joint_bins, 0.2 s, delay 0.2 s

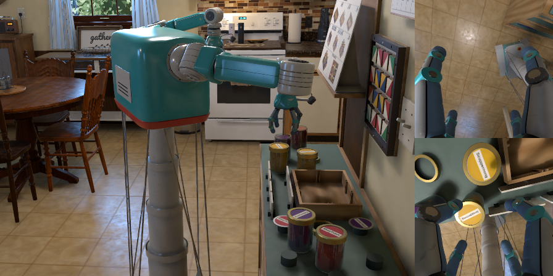R joints 59 71 -62 126 -97 86 65, 362 -282 188, 0 1 -100, -100 -2 0, 81, tips 0 -47 123, 47 0 123, 0 47 123, -47 0 123. L joints 59 76 -39 116 -82 105 -5, 390 341 319, 0 0 -100, 53 -85 0, 126, tips 0 73 123, 73 0 123, 0 -73 123, -73 0 123. Torso joints 579. Base. Camera -526 -1585 687, 39 86 -32, 91 -42 -2

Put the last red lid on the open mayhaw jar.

105 164 128 134 129 101 84 164 128 128 128 128 128 128 128 128 128 128 128 128 128 128 128 128 128 128 128 255 128 128 128 128 128 128 128 128 128 128 128 128 128 128 128 128
